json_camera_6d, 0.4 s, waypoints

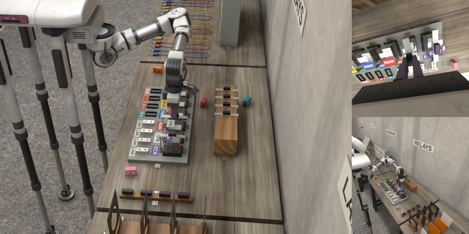R -6 -15 1846, 0 78 63, -10 63 -77, 13. Base. Camera 1312, -1 -78 -63
{"arm": {"position": [-0.006, -0.015, 1.846], "rotation": [0.995, 0.058, -0.076, -0.095, 0.626, -0.774], "gripper": 0.013}, "base": [0.000, 0.000, 0.000]}

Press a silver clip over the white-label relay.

{"arm": {"position": [-0.007, -0.002, 1.856], "rotation": [0.996, 0.057, -0.076, -0.094, 0.630, -0.771], "gripper": 0.000}, "base": [0.000, 0.000, 0.000]}
